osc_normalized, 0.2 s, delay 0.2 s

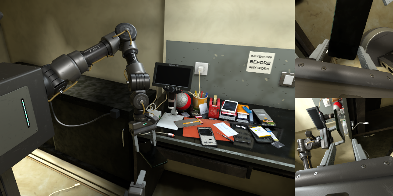R 463 232 768, -18 98 0, 0 0 -100, 43. L 407 400 789, 21 -18 -96, -63 -77 0, 74. Camera 712 -356 1400, -33 84 -42, 93 37 0

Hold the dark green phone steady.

[0.000, 0.000, 0.000, 0.000, 0.000, 0.000, 0.22, 0.005, -0.042, -0.022, -0.008, -0.006, -0.222, -0.17]
